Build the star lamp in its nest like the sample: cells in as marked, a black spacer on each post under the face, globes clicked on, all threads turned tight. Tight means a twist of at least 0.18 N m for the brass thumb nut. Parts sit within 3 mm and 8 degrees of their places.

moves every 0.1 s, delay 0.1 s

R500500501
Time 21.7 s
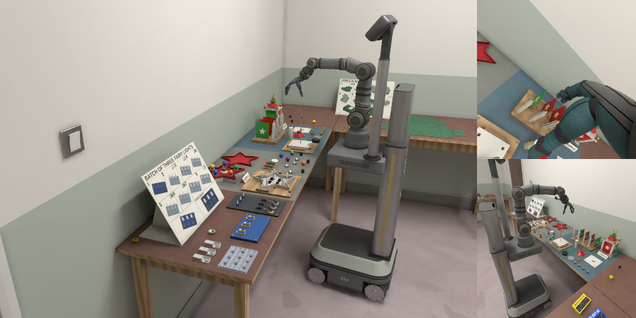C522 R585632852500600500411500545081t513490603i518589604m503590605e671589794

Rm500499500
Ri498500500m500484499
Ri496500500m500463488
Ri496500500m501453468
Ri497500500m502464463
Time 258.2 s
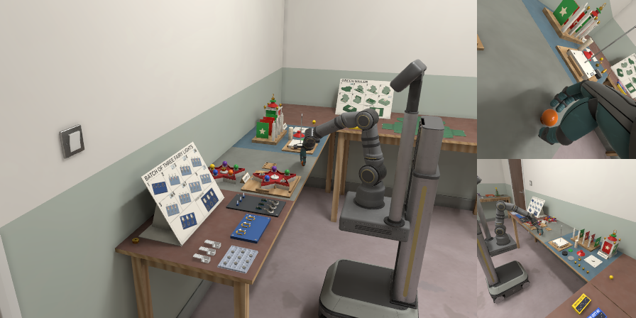C522 R592710772500600500500500600037t512515604i520564605m505564605e651629703

Rm500496500
Rt500504500i500495500m500496500
Rt500504500i500495500m500496500
Ri500495500m500496500
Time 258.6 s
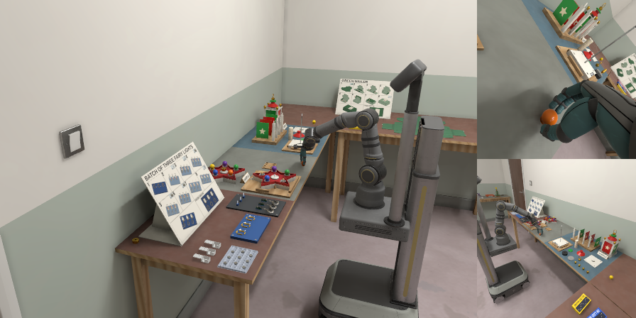C522 R592710772500600500500500600026t512520604i520558605m505560605e651629703

Rt500503500i500495500m500496500
Rt500504500i500495500m500496500
Rt500499500i500500499m500496500
Ri500501500m500496500
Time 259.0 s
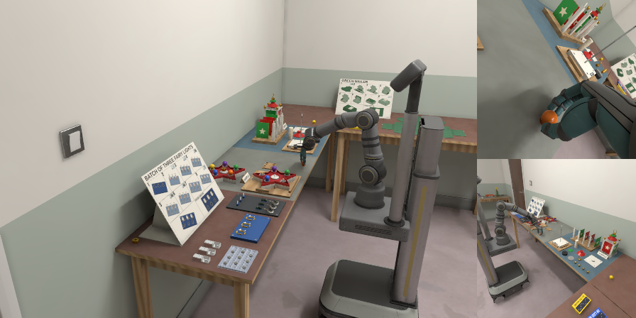C522 R592710772500600500500500600020t512522605i520554606m505555605e651629703

Rt501504499i499497499m500499499
Rt501512498i499493499m500498499
Rt501513497
Rt501513497i499493499m500496499
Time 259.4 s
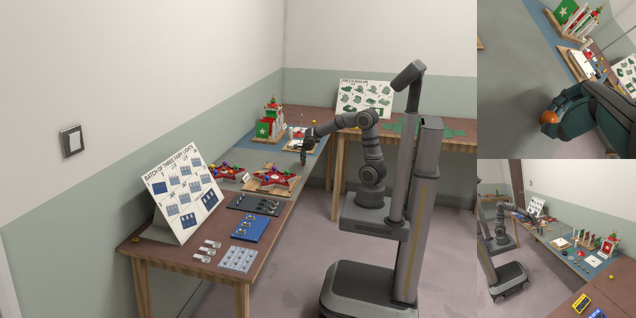C522 R592710772500600500500500600018t513522604i520553605m505554605e651629703

Ri499493498m500495498
Rt501513497i499491498m500494498
hold
Rt501514496
R500493500t502515496i498491497m500494498
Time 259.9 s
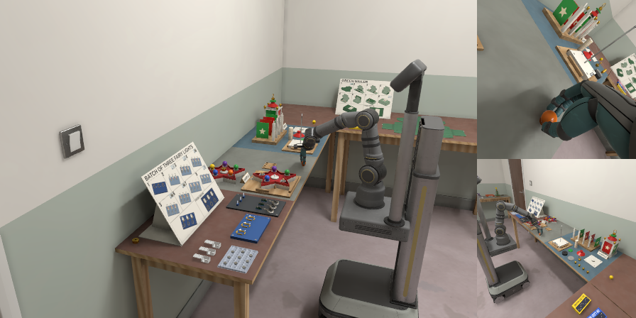C522 R592710772500600500500500600017t512523604i521552606m505553605e651629703

R499480499t502517494i498490496m500493497
R495468491t502518494
R488462478
R481466462
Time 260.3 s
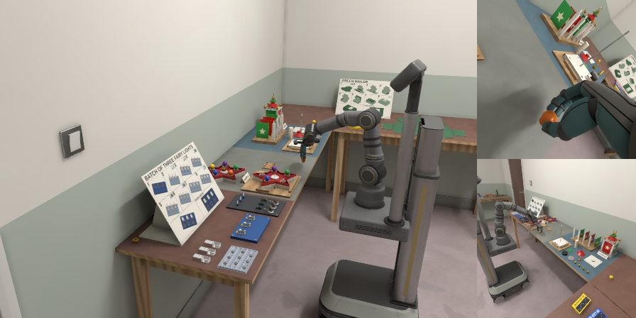C522 R591702770500600500500500600016t512524604i521552606m505554605e653628701

R474476449500501500500m499492497
R471484442
R470489440
R470490439500501500500
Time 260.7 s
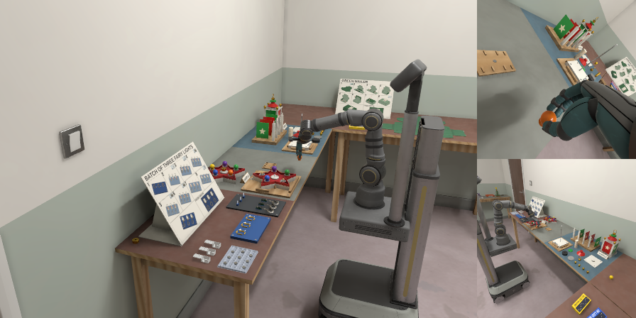C522 R581692751500600501501499600006t513530603i520548604m505550604e655627697

R469492439i499496499m500497499
R469493439499501500500t501504499
R475496449499501500500t499492504i501501502m501501503
R486499471t499494504i501500502m501501503
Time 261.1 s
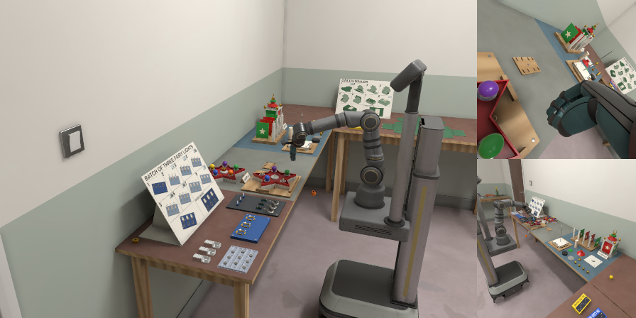C522 R570689727500600501502499600000t513538600i519545603m505546602e651628696

R495500491t500496503m501499502
Rt500501502i500496501m500496501
Rt500503501m500495500
R500500501t500504500
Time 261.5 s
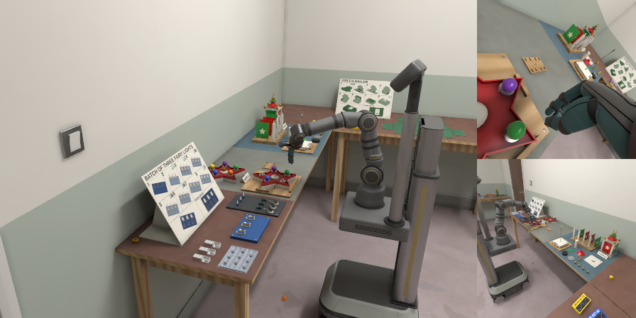C522 R568689722500600500503500600000t513533604i520544606m505544605e647629696

Rt501505499i499496499m500497499
Rt501512496i498494498m499494497
Rt501510496m499495497
Rt500503499i500498499m500498499
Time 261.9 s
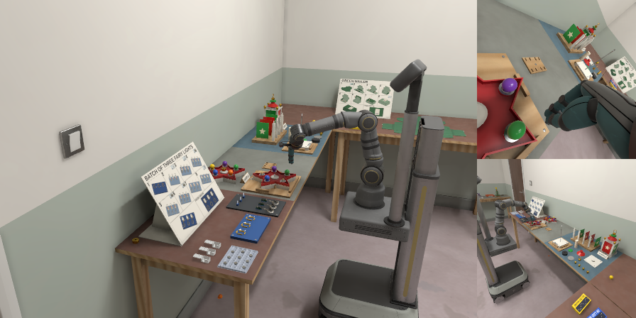C522 R568689722500600500502500600000t513536604i520541605m505541605e647629696

hold
Rt501503499
hold
hold
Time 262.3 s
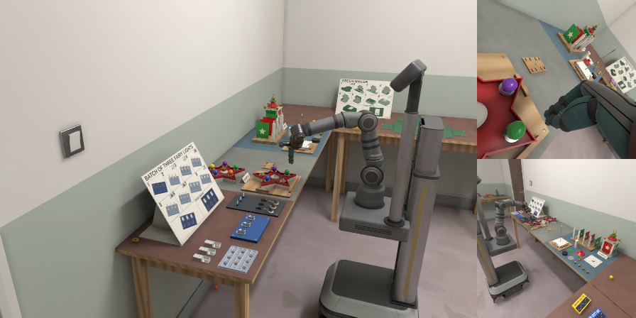C522 R568689722500600500502500600000t512534605i520539605m506542605e648629696

hold
hold
hold
Ri500501500
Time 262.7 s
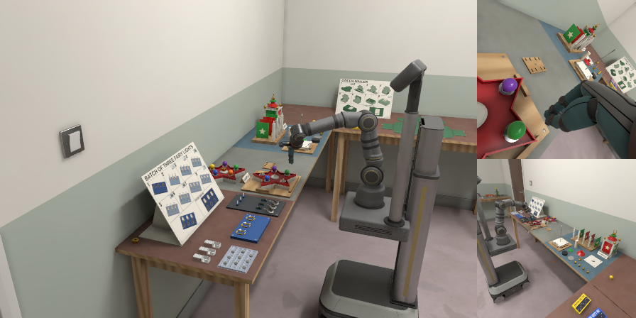C522 R568689722500600500502500600000t512534605i520539605m506542605e648629696

hold
Rt500504498
hold
hold
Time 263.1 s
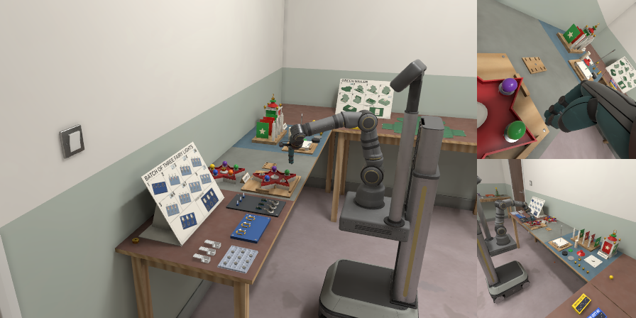C522 R568689722500600500502500600000t512534604i520540605m506541605e648629696

hold
hold
hold
hold
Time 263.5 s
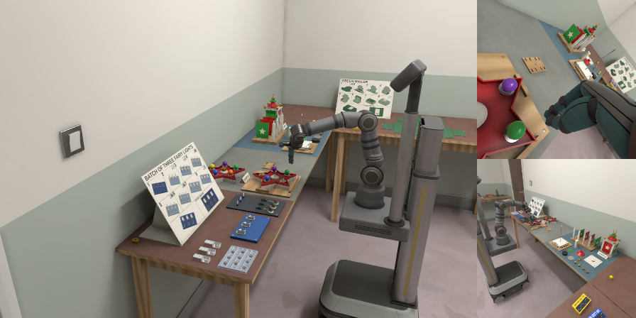C522 R568689722500600500502500600000t512534604i520540605m506541605e647629696

hold
hold
hold
hold
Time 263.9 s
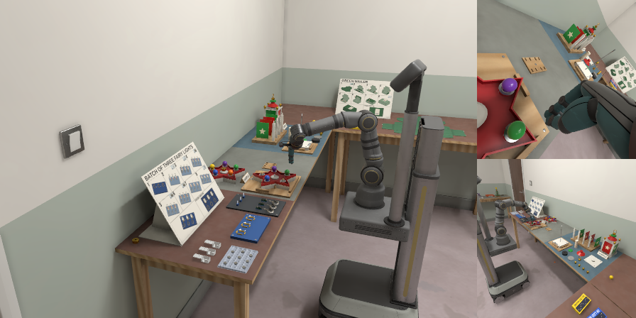C522 R568689722500600500502500600000t512534604i520540605m506541605e648629696

hold
hold
R504496486
R509492471
R514488453499499500500
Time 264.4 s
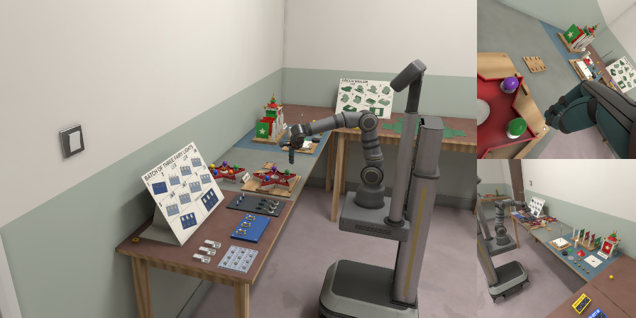C522 R569689719500600500502500600000t512534604i520539605m506541605e648629696

R517488443497498500500
R519492435494496499500
R520497432491495499500
R520502431489494498500
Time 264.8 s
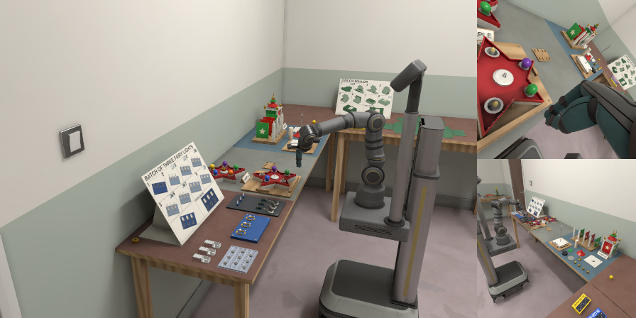C522 R576685697500600496499504600000t512534604i520540605m506541605e654628692

R521504431488493498500
R521505431487492497500
R521505431487492497500
R520505431486492497500
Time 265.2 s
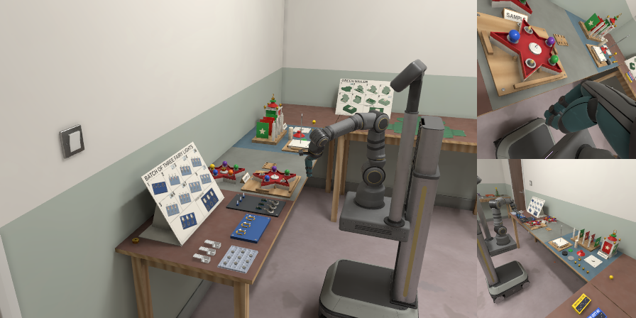C522 R584686671504598481490519598000t512534604i520540605m506541605e657627690

R519505431486492497500
R519505431486492496500
R519506431487492496500
R520506430488492496500
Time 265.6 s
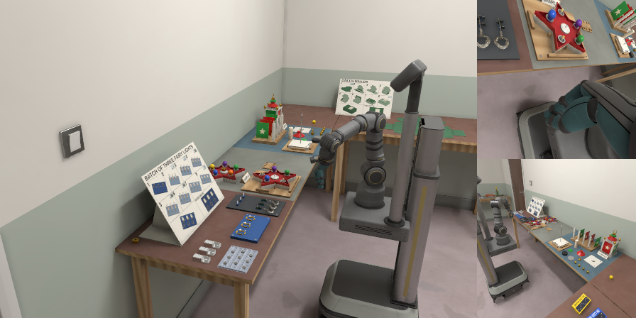C522 R592688644510594466481535592000t512534604i520540605m506541605e654628688

R520505430489493496500
R519505432490494496500
R518505435491495497500
R517504442494497498500
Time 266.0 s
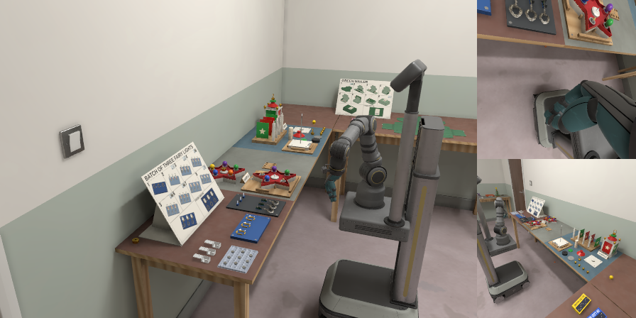C522 R600690617518588456475547584000t512534604i520540605m506541605e643631684

R514503450
R511503462
R508502472
R504501485
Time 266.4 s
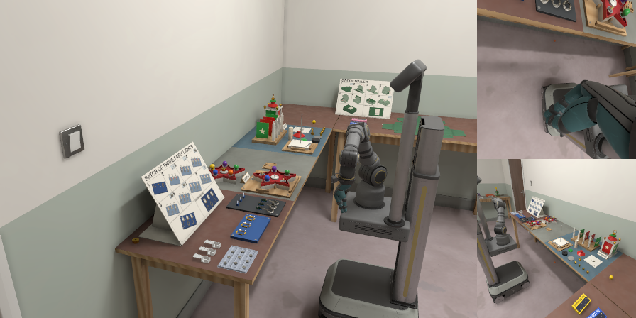C522 R606692599520586454474550582000t512534604i520540605m506541605e634637675

R501500494499500500500
hold
hold
hold
hold
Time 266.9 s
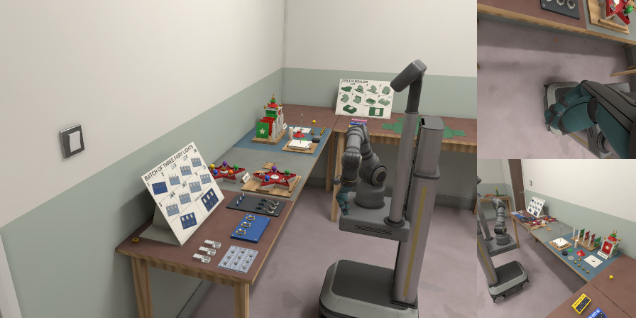C522 R607692596520586453474551582000t512534604i520540605m506541605e633638672

R500498502
hold
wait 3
R500501501
R500505501e498506501
